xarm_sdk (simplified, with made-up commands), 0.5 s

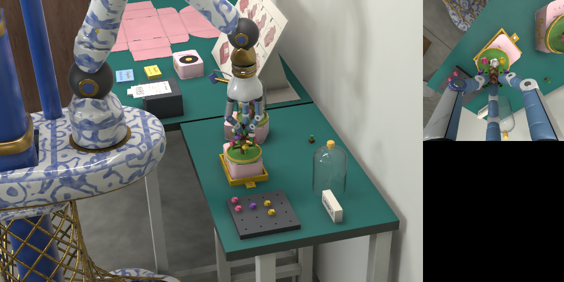R 423 -107 147, 0 1 -100, 96 28 0, 12, tips 0 -17 147, 15 9 147, -6 3 146. Base. Camera 89 -1597 1053, 14 84 -53, 98 -19 -5
arm.set_servo_cartesian([422.7, -106.8, 146.7, -180.0, -0.6, 106.4])
arm.set_gripper_position(70)
arm.move_thumb(0.0, -16.8, 147.0)
arm.move_index(15.3, 9.1, 146.8)
arm.move_middle(-6.1, 3.2, 146.1)
base.move(0.0, 0.0, 0.0)

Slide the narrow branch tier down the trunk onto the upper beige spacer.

arm.set_servo_cartesian([423.5, -107.3, 146.8, -180.0, -0.6, 106.4])
arm.set_gripper_position(165)
arm.move_thumb(0.0, -24.9, 146.5)
arm.move_index(22.7, 13.4, 146.3)
arm.move_middle(-17.7, 10.2, 146.4)
